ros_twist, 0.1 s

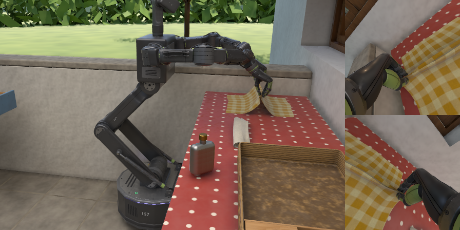R 622 -129 107, 3 -1 -100, 100 0 3, 0, tips 15 30 123, 21 44 123, 5 46 125, -12 47 122, -27 49 109. L 617 163 107, 3 0 -100, -100 -1 -3, 1, tips 16 -30 124, 21 -45 124, 3 -46 125, -12 -47 122, -28 -49 109. Base. Camera 461 -1816 565, -18 93 -33, 98 19 1

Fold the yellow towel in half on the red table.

right_twist: {linear: {x: 0.007, y: 0.002, z: 0.226}, angular: {x: 0.01, y: -0.07, z: 0.04}}
right_gripper: {position: 0.000}
right_thumb: {thumb_x: 0.000, thumb_y: 0.000, thumb_z: 0.000}
right_index: {index_x: 0.000, index_y: 0.000, index_z: 0.000}
right_middle: {middle_x: 0.000, middle_y: 0.000, middle_z: 0.000}
right_ring: {ring_x: 0.000, ring_y: 0.000, ring_z: 0.000}
right_little: {little_x: 0.000, little_y: 0.000, little_z: 0.000}
left_twist: {linear: {x: 0.003, y: 0.000, z: 0.228}, angular: {x: 0.01, y: -0.08, z: 0.00}}
left_gripper: {position: 0.000}
left_thumb: {thumb_x: 0.000, thumb_y: 0.000, thumb_z: 0.000}
left_index: {index_x: 0.000, index_y: 0.000, index_z: 0.000}
left_middle: {middle_x: 0.000, middle_y: 0.000, middle_z: 0.000}
left_ring: {ring_x: 0.000, ring_y: 0.000, ring_z: 0.000}
left_little: {little_x: 0.000, little_y: 0.000, little_z: 0.000}
cmd_vel: {linear: {x: 0.000, y: 0.000}, angular: {z: 0.00}}
